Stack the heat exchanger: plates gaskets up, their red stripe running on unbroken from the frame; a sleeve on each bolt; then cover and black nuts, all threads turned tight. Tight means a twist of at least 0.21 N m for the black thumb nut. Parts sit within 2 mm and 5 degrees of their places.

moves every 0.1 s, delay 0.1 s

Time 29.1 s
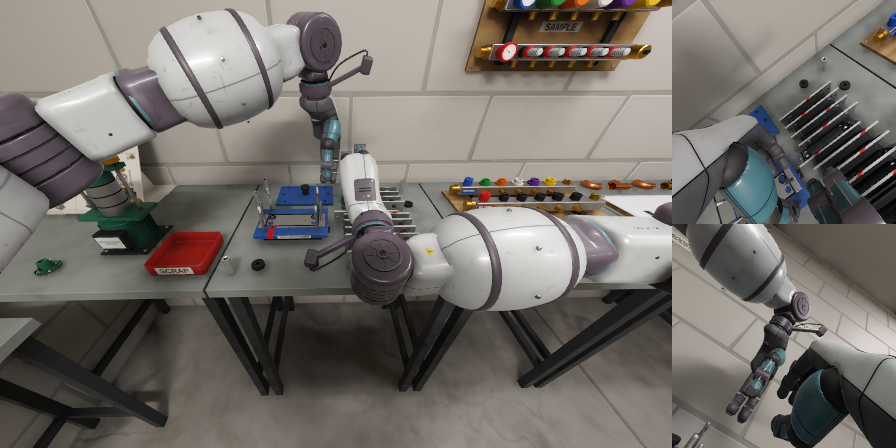C538 R503557362498538592499408538025t521535653i529581655m506581654e621556302 L490562373498587450495450414046t521475653i530409655m506409655e397528314 E499537

hold
hold
hold
hold
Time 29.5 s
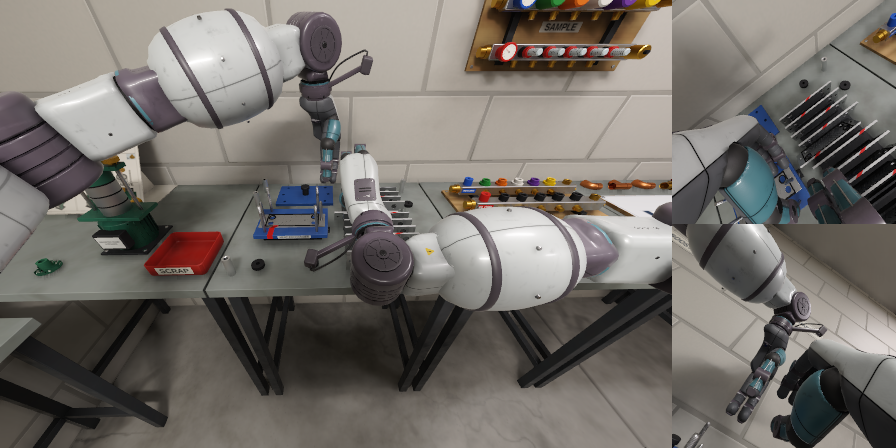C538 R504557362498538592499408538026t521535653i529581655m506581654e621556302 L490562373498587450495450414046t521475653i530409655m506409655e397528314 E499537

hold
hold
hold
R501500500
R505501501499500500500 L500500501502500500500t500504500i500497500m500496500
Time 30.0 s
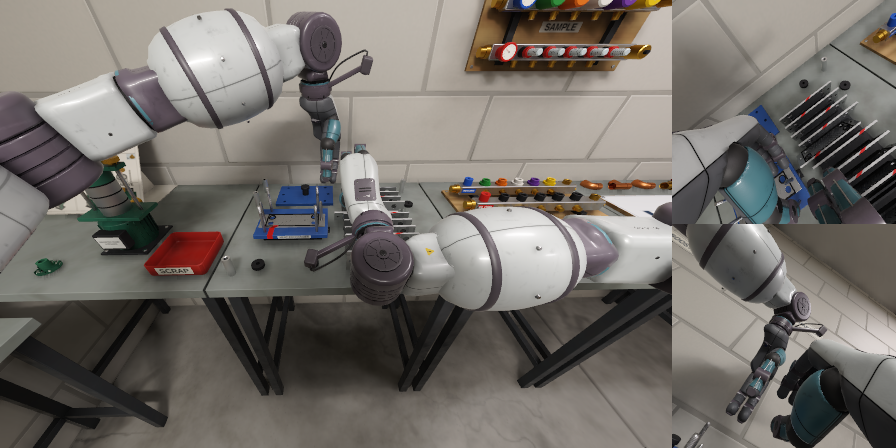C538 R504557362498538592499408538026t521535653i529581655m506581654e621556302 L490562373498587450495450414046t521475653i530409655m506409655e397528314 E499537

R510503502497499500500 L500500502503500500500t500507500i500493500m500493500
R517505503495499501500 L500499504505499500500t500510500i500490500m500490500
R523506504493499501500e525494480 L500499506508499500500t500511500i500489500m500490500
R529508505491498501500e529490474 L500499507510499500500t500511500i500489500m500489500
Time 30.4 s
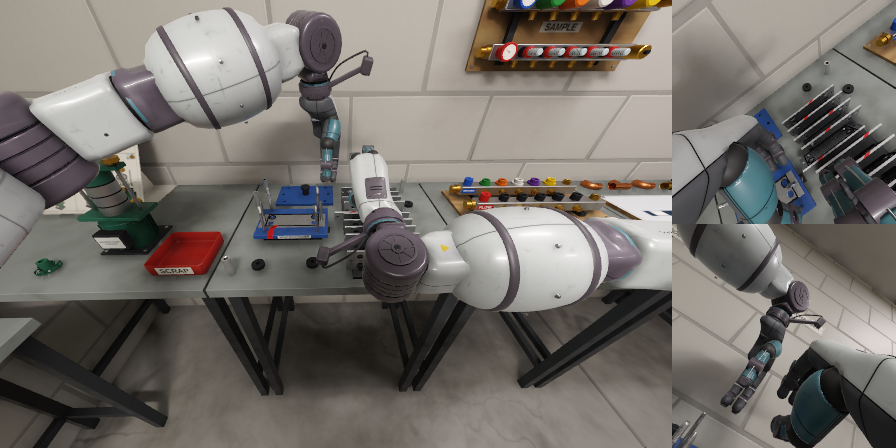C538 R509559363497543590499410543026t521535653i529581655m506581654e625556298 L490562375498590455496455411063t521484653i530400655m506400655e396527314 E499537

R533508506490498502500e532489469 L499500507511499500500t500511500i500489500m500489500
R535509507490498502500e532490466 L499500508512499500500t500511500i500489500m500489500
R536509507490498501500e531490464 L500500508512499499500t500511500i500490500m500489500
R536510507489498501500e528491464 L500500508512499499500t500511500i500490500m500489500
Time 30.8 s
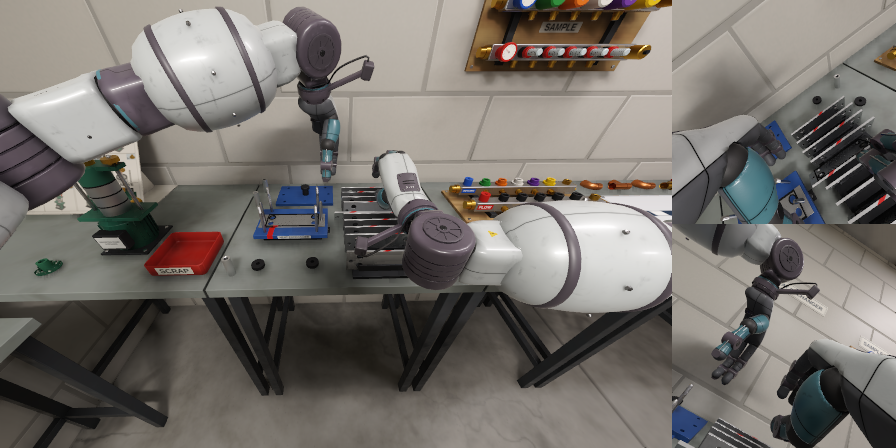C538 R523563366494555583499417555026t521535653i529581655m506581654e639551285 L490562379498596471497471404091t521497653i530385655m506386655e393527312 E499537

R536509507489499502500e528489464 L499500508512498500500t500509500i500490499m500489499
R536509507490499502500e524489465 L499500508512498500500t500509499i500492499m500491500
R535510507490498502500e522490465 L500501508513499500500m500495500
R535510507489498501500 L500501508513499500500
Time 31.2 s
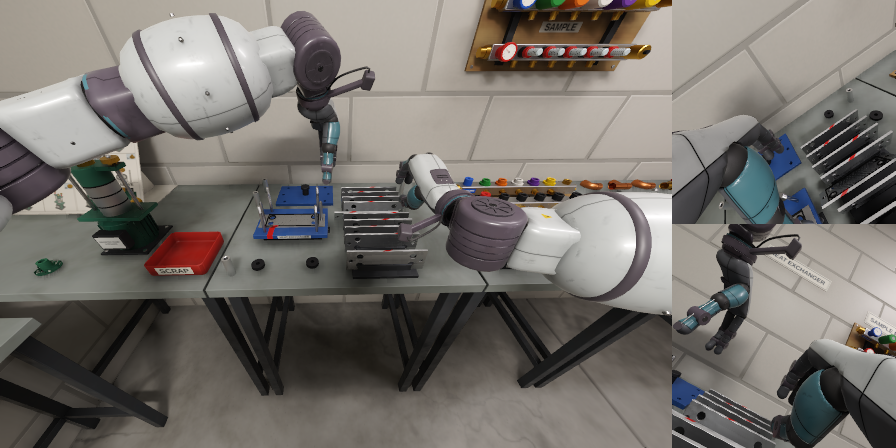C538 R540569369490569572500428569026t521535653i529581655m506581654e653546266 L489562384499600492499492400119t521511652i530372654m506372655e388527310 E499537

R535509508489498501500 L499501509512499500500
R531508507491498502500 L499501509512499500500
R526506506493499502500 L500501508512499499500
R519505504495499501500 L500502508512499499500e494503497
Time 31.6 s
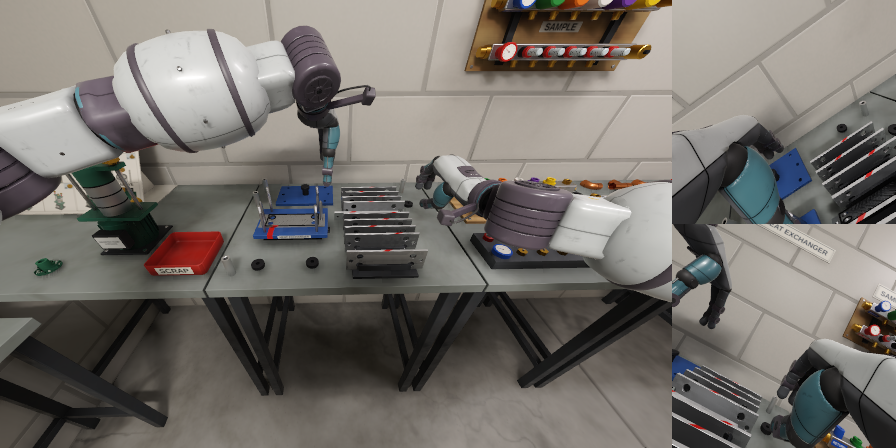C538 R554573372487578561500438578026t521535653i529581655m506581654e659544254 L489562389500599510501510401119t521512652i530372654m506372655e385529309 E499537

R512503503496500500500 L499504508512498500500e494503497
R506502501 L499510507510499500500e495508498
R502501500499500500500 L499517506508499500500e496512499
L500521504505499500500e498512500
